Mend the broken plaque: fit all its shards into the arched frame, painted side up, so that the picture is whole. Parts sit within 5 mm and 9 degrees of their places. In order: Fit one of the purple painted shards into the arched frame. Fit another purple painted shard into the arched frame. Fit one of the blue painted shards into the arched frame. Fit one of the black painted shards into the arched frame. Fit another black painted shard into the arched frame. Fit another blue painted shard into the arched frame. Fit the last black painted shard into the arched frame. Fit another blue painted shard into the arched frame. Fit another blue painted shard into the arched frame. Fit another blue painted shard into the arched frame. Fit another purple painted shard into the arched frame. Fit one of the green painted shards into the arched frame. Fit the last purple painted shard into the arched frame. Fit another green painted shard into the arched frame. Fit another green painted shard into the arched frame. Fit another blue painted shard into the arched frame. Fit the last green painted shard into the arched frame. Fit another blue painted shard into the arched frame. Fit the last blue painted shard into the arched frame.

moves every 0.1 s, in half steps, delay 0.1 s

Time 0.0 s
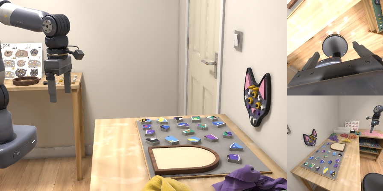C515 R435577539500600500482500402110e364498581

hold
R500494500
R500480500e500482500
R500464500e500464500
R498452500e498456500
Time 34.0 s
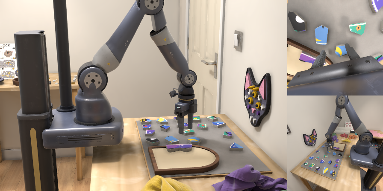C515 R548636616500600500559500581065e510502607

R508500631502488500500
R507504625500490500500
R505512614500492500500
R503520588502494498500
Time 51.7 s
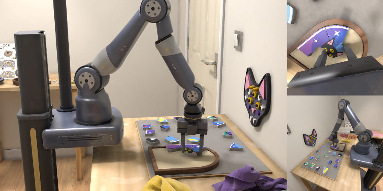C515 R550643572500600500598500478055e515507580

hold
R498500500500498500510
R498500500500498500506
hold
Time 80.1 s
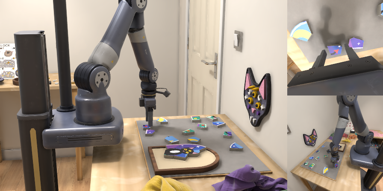C515 R510641653500600500514500401061e493501635

R500518498
R498518498
R498514498
R500510500
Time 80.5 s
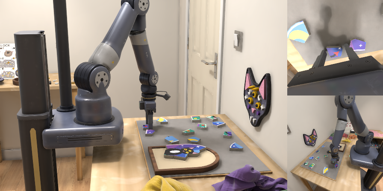C515 R510645653500600500514500401061e496504638

R500506500
hold
hold
R498498498500500500483
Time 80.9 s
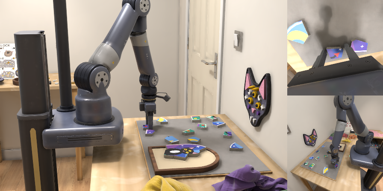C515 R510647653500600500514500401061e497505639

hold
hold
hold
hold
R500498498502500500495
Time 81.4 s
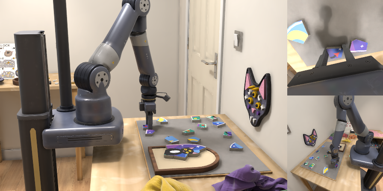C515 R510647653500600500514500401047e496505639

hold
R500500498500500500500
R498500498
hold
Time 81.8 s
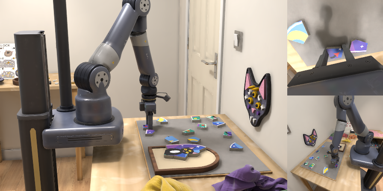C515 R510647653500600500514500401047e497505639

hold
hold
R501474496500498500500
R502448486500496500500
R513440447500482500500
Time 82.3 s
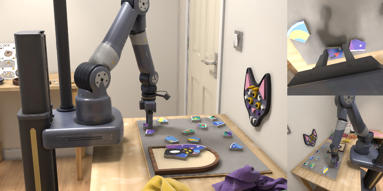C515 R510643652500600500515500401047e495504637

R524452409500466500500
R532472384500456500500
R533488376500454500500
R534498370498452500500
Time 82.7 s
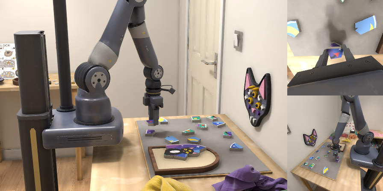C515 R515635633500600501540501408047e494495621

R534500370498450500500
R536500370498450500500
R536500370498452498500
R534502370498452498500
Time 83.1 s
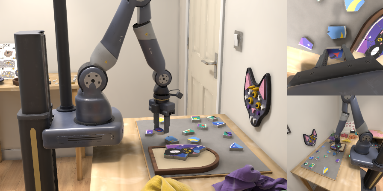C515 R523634605500600501570501428047e499494603

R534502372498452500500
R536500372498452500500
R536502372498452500500
R533506380498456500500
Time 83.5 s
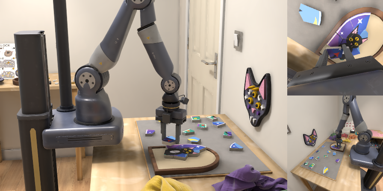C515 R531634577500600501590501457047e502496585

R530510394498460500500
R521516422498470500500
R514518452498480500500
R508512477
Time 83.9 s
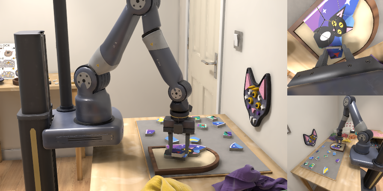C515 R536637558500600501598501482047e504501572

hold
hold
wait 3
R500500502
hold
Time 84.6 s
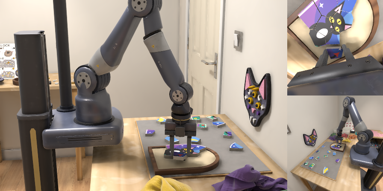C515 R537638556500600500599500484047e505502570

R498500502
hold
hold
R500502500
